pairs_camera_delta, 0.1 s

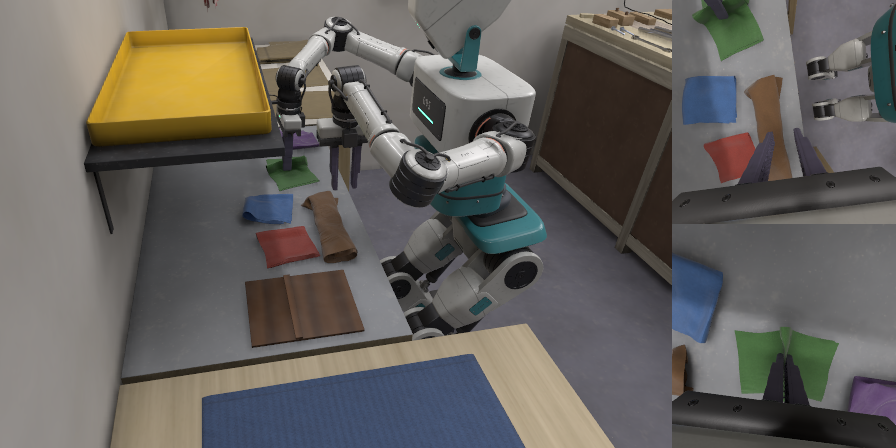R -145 -173 1549, -9 84 54, -26 -54 80, 4. L 20 -100 1278, -2 79 62, 98 -11 17, 36. Base. Camera 756, 1 -83 -56

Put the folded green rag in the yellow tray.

R: position x=+1 y=-11 z=-7 rotation rx=+0.0 ry=+0.0 rz=+0.0 grip=-3 | base forward=+0 left=+0 turn_left=+0.0
